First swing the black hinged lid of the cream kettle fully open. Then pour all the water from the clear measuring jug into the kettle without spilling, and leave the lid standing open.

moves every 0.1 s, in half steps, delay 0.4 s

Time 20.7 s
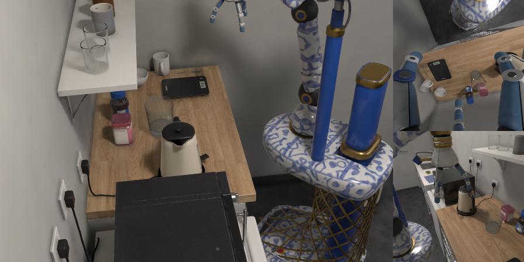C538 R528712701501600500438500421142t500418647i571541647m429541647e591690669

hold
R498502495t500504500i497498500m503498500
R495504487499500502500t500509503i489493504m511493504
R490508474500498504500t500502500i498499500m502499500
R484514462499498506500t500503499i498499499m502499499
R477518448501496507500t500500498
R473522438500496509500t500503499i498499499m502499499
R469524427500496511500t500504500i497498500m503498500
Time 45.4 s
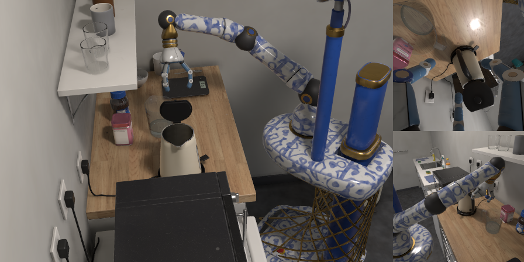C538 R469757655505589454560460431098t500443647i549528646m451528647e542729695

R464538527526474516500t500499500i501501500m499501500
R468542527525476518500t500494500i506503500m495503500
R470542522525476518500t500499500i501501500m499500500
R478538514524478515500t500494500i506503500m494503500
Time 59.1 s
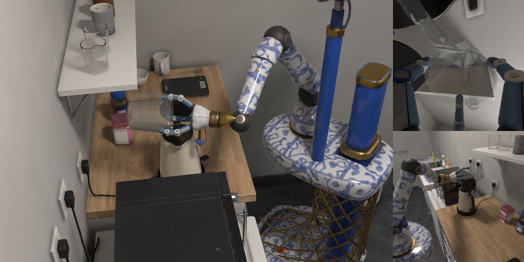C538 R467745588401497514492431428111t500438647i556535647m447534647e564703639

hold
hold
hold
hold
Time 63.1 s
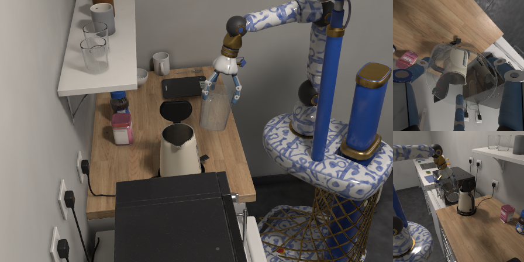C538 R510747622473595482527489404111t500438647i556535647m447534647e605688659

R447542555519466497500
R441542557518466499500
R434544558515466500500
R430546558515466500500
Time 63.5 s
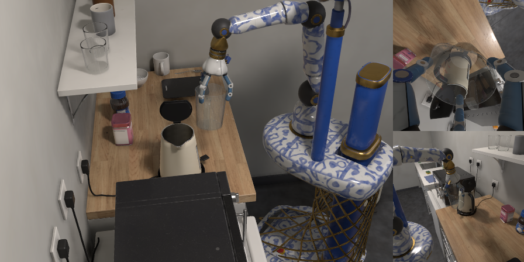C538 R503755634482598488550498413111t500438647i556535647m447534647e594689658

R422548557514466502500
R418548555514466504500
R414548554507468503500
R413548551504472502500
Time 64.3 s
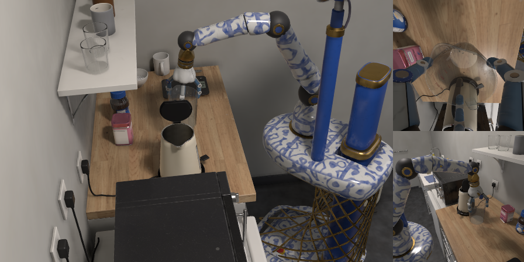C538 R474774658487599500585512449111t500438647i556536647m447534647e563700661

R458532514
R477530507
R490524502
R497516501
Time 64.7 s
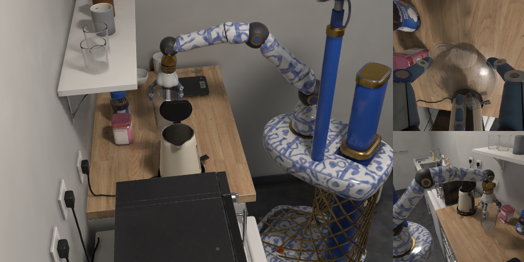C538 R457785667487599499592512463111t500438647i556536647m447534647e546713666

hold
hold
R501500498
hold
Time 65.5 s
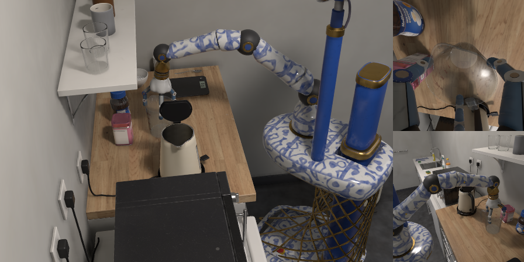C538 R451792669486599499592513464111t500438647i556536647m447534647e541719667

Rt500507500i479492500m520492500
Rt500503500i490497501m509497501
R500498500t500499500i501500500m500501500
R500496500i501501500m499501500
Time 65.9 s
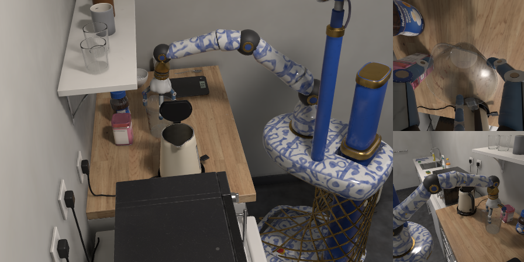C538 R451792669486599499592513464111t500438647i556536647m447534647e541719667

R502496501t500498500i501501500m499501500
R502494501t500498500i501501500m498501500
R502494501t500496500i503502500m497502500
R500492500t500488500i508503500m491503500
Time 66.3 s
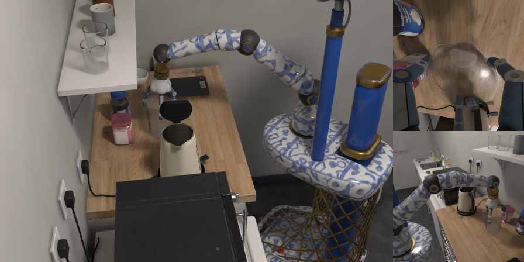C538 R451792669486599499592513464113t500437647i557536647m446535647e541719667

R503486499t500483499i512504500m487505500
R504478500t500488500m488504500
R506462501t500494499
R511448500t500499500m498500500
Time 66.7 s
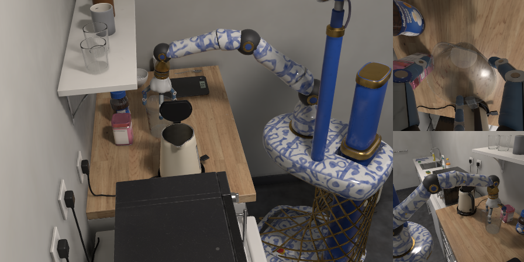C538 R451791669486599499592513464119t500434647i559537647m443536647e541719667

R524436500
R538432499
R548444500
R551464499
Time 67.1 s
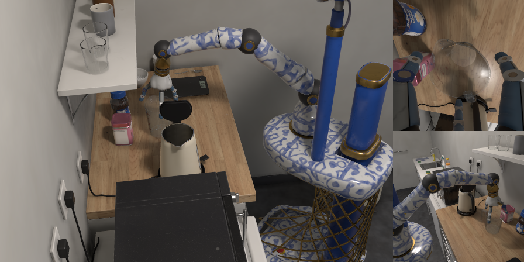C538 R452787669486599499592513464142t500418647i571542646m429541647e542717667

R542480499499500497500
R529490498
R513496499
R504498500
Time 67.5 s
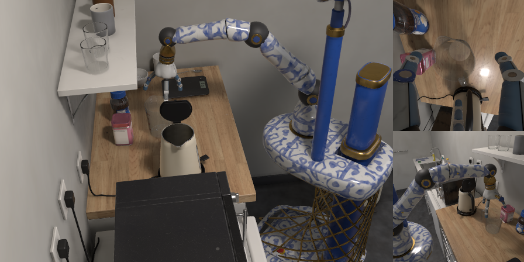C538 R459774669485599499592513464142t500418647i571542646m429541647e549710667

hold
hold
hold
hold
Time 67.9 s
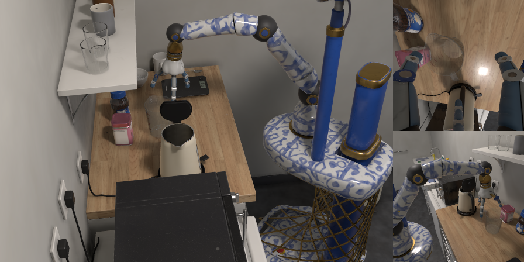C538 R465771669486599499592512464142t500418647i571542646m429541647e555705667

hold
hold
hold
hold
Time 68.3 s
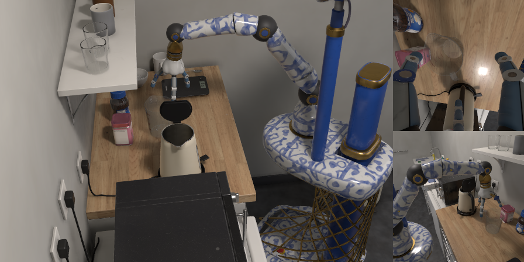C538 R465771669486599499592512464142t500418647i571542646m429541647e555705667

hold
hold
hold
hold
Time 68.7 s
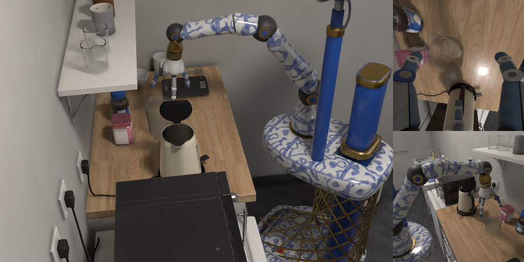C538 R465771669486599499592512464142t500418647i571542646m429541647e555705667

hold
hold
hold
hold
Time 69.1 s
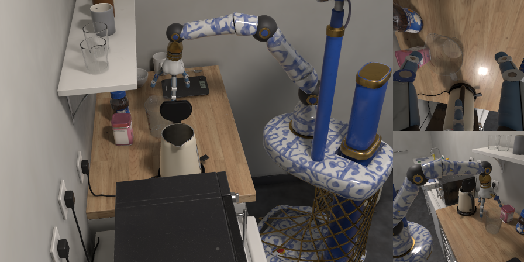C538 R465771669486599499592512464142t500418647i571542646m429541647e555705667

hold
hold
hold
hold
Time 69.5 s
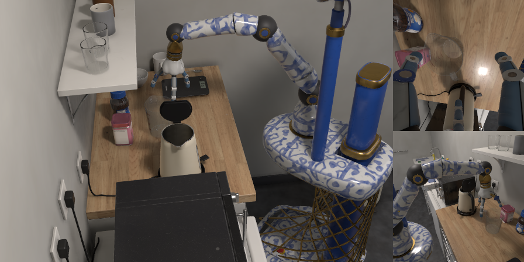C538 R465771669486599499592512464142t500418647i571542646m429541647e555705667

done
